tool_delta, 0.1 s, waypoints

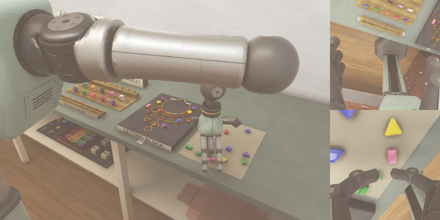R 135 560 637, -1 100 -6, -1 -6 -100, 16, tips 0 -18 129, 23 100 131, 0 16 131, -23 103 129. L -374 94 1039, 0 100 0, 94 0 -33, 126, tips 0 76 145, 23 -74 147, 0 -74 147, -23 -74 147. Base. Camera 589, -1 53 85, 100 1 0

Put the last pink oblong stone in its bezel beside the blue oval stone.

R510514511500500500501t500500500i500502498m500500499r500500501 L500500500500500500500 B501499500
